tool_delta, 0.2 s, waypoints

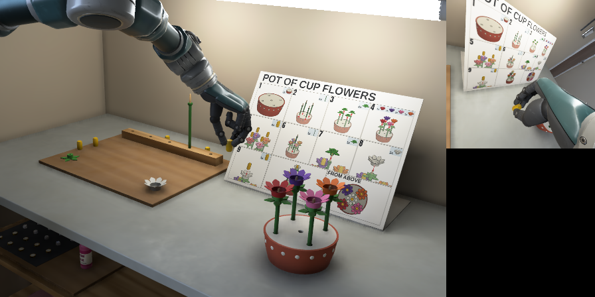R 27 379 1103, 2 100 0, 99 -2 15, 6, tips 15 36 124, 24 55 126, 6 57 125, -10 43 56, -22 42 51. Base. Camera 543, 1 34 94, 100 -3 0

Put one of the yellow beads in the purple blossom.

R417554481500500514494t502514495i498492497m500493497r500499500l501499501 B500499500
